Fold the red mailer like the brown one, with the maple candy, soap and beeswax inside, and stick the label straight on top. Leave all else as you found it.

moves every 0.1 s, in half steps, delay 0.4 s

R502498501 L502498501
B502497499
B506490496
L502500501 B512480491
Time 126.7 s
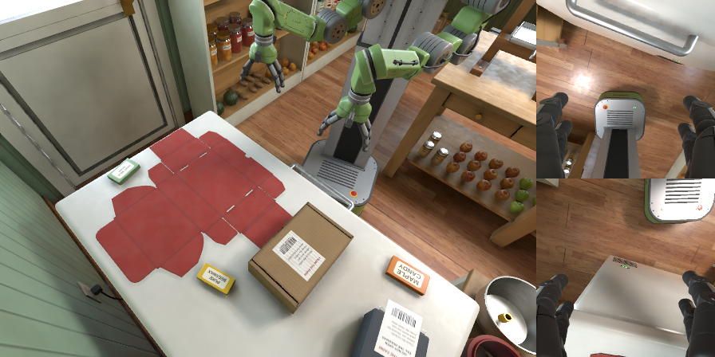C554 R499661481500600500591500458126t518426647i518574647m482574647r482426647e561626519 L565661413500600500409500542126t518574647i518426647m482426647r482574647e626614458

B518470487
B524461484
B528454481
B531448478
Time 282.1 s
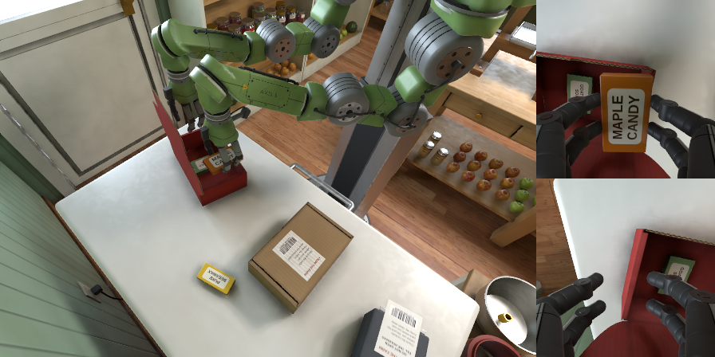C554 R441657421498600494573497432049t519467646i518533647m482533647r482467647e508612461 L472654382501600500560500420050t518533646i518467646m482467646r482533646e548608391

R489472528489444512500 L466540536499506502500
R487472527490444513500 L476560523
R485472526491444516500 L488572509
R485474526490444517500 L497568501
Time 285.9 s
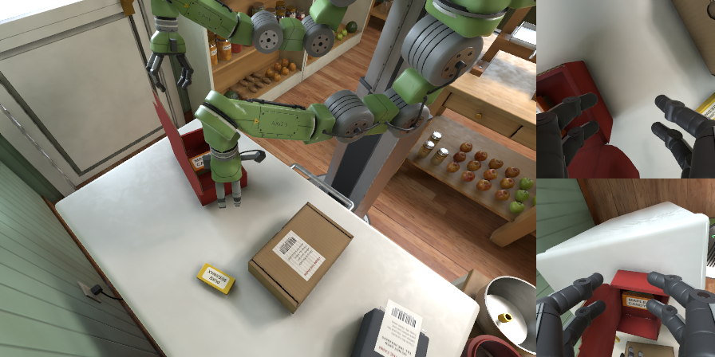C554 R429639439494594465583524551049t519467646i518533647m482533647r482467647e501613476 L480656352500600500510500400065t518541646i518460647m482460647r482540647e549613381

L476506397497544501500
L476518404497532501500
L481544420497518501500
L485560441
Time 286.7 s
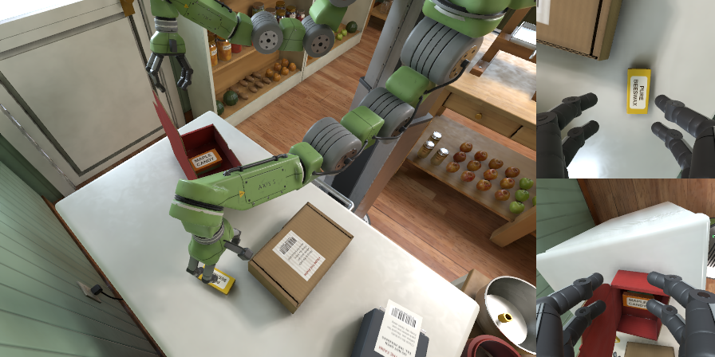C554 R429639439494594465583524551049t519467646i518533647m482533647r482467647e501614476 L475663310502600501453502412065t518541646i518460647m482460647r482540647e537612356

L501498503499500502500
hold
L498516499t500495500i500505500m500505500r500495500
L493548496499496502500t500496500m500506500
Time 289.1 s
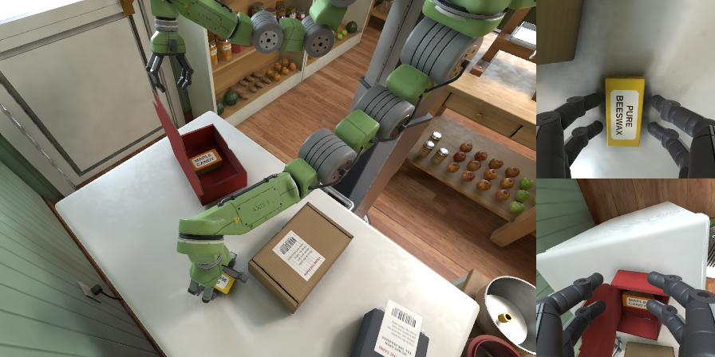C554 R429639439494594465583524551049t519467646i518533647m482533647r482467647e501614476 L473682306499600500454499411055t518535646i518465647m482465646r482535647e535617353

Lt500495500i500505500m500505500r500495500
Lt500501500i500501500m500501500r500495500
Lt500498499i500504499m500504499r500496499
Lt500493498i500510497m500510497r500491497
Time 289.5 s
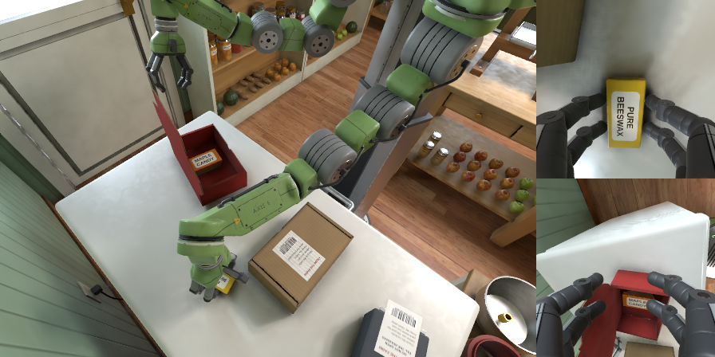C554 R429639439494594465583524551049t519467646i518533647m482533647r482467647e501614476 L473682306500600500454500411042t518528646i518471647m482471647r482529647e535617353

Lt500489497i500516495m500516495r500486495
L501496503r500485496
Lt500490497i500515496m500515496
hold
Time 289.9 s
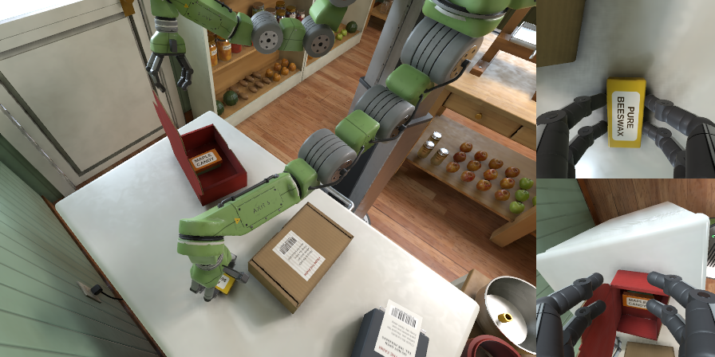C554 R429639439494594465583524551049t519467646i518533647m482533647r482467647e501613476 L473682306500600500454500411039t518528646i518472647m482472647r482527647e535617353

L503498502
hold
hold
L503454502
L504410505
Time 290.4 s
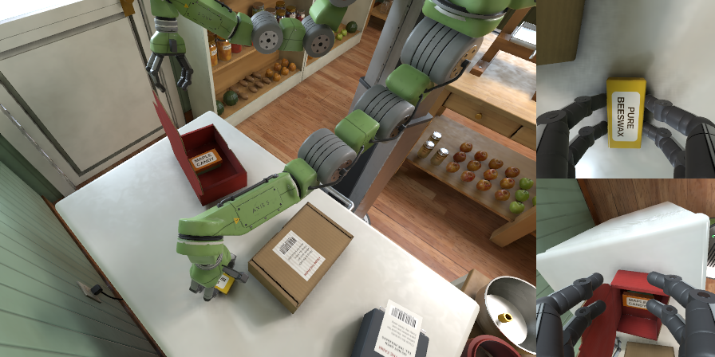C554 R429639439494594465583524551049t519467646i518533647m482533647r482467647e501613476 L473682306500600500454500411037t518526646i518473646m482473646r482526646e535617353

L506392517497498501500
L512402536495494504500
L520424562495488509500e527516541
L528448585496480511500
L533468597497472514500
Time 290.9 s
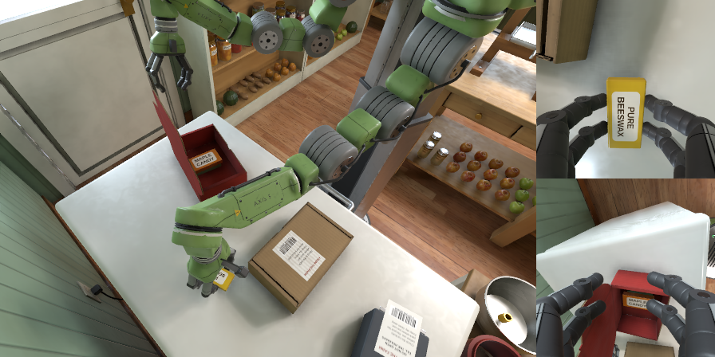C554 R429639439494594465583524551049t519467646i518533647m482533647r482467647e501613476 L473670307499600500454500411037t518526646i518473646m482473646r482526646e535615353

L532482601498466515500
L529492599501460514500
L521498597504458514500
L506500600507458511500
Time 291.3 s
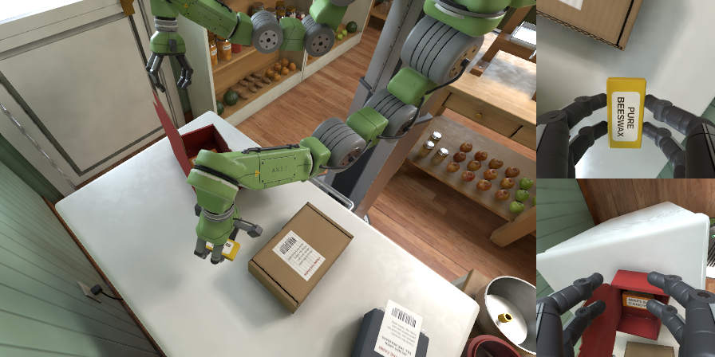C554 R429639439494594465583524551049t519467646i518533647m482533647r482467647e501613476 L477656321492600495465492406037t518526646i518473646m482473646r482526646e542617362

L490500602509458508500
L474498603510460503500
L463498598513464498500
L452498592514466496500
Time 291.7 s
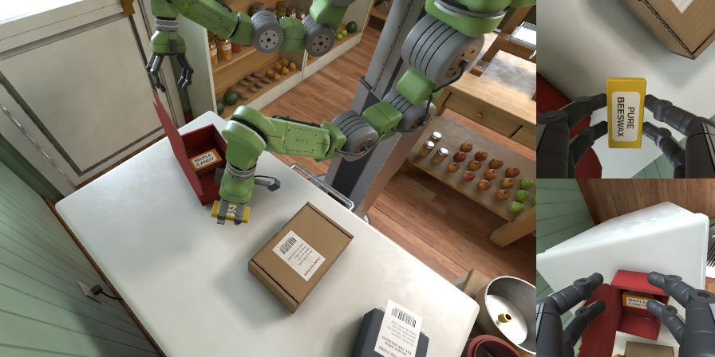C554 R429639439494594465583524551049t519467646i518533647m482533647r482467647e501613476 L482654342482598491495490401037t518526646i518473646m482473646r482526646e555625377

L449498591512468495500
L447498590513468493500e449470522
L447500590511468493500e443472523
L448508588509474492500
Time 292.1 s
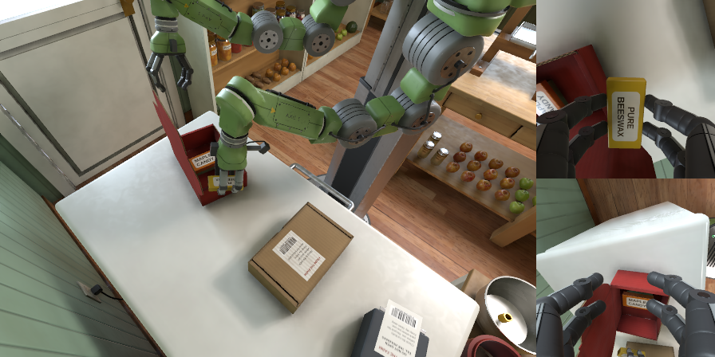C554 R429639439494594465583524551049t519467646i518533647m482533647r482467647e501613476 L476654363484598493524497403037t518526646i518473646m482473646r482526646e556623386

L450518584507482488500
L458538570505490487500
L469556554502496488500
L486564529
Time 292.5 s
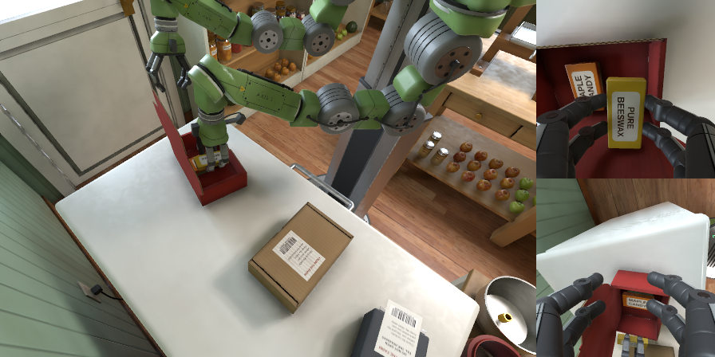C554 R429639439494594465583524551049t519467646i518533647m482533647r482467647e501613476 L464655383491600498546502411037t518526646i518473646m482473646r482526646e545616391

L498560508
L504544498
L505526496
L504510498
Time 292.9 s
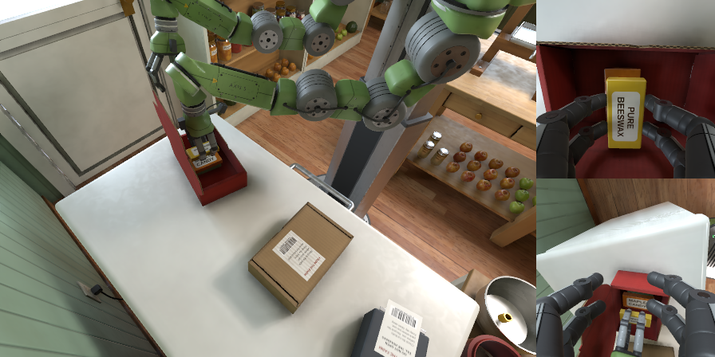C554 R429639439494594465583524551049t519467646i518533647m482533647r482467647e501613476 L455665397501600500553499415037t518526646i518473646m482473646r482526646e533611396

L504504498
hold
hold
L503500499
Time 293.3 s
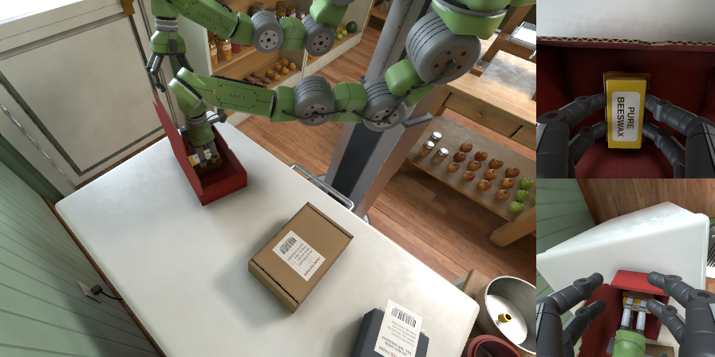C554 R429639439494594465583524551049t519467646i518533647m482533647r482467647e501613476 L455673397501600500552500415037t518526646i518473646m482473646r482526646e532615397

L503504499
L503506499
L503510499
L503498499
hold
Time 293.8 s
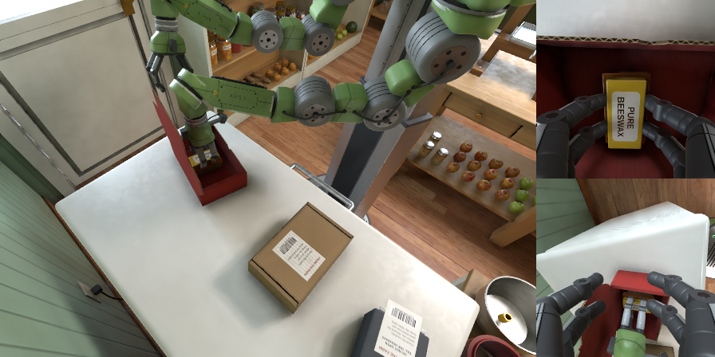C554 R429639439494594465583524551049t519467646i518533647m482533647r482467647e501613476 L455673397500600500552500415037t518526646i518473646m482473646r482526646e532616397

hold
hold
hold
hold
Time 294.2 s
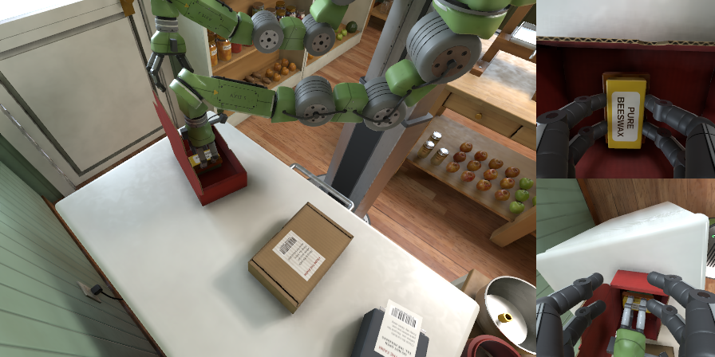C554 R429639439494594465583524551049t519467646i518533647m482533647r482467647e501613476 L455673397500600500552500415037t518526646i518473646m482473646r482526646e532616397

Rt500501500i500498500m500498500r500502500 L503498499t500491498i500512497m500512497r500487496
Rt500507500i500493500m500492500r500508500 L503496499t500496499i500505499m500505499r500495499
Rt500512500i500488500m500488500r500512500 Lt500501500i500499500m500499500r500501500
R506496494t500505500i500496500m500496500r500504500 L503490499t500501500r500501500
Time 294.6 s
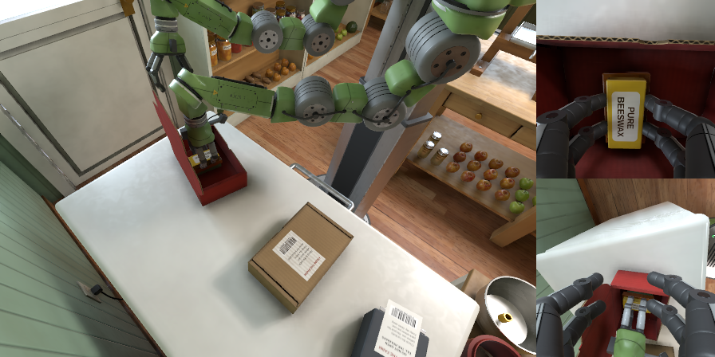C554 R429639439494594465583524551049t519467646i518533647m482533647r482467647e501613476 L455673397500600500552500415037t518526646i518473646m482473646r482526646e532616397

R516486468t500509498i500485496m500485496r500515496 L504456498502502501500t500502500i500499500m500499500r500502500
R527476440498500499500t500502500i500498500m500497500r500503500 L507422495502506504500t500502500i500498500m500498500r500502500
R532470424t500507498i500489497m500489497r500511497 L512422486506520510500t500504500i500496500m500496500r500505500
R531470425498500499500t500519492i500474488m500474488r500526488 L518444476507536516500t500505500i500495500m500495500r500506500
R521482455t500502500i500497500m500497500r500503500 L520462472509544521500
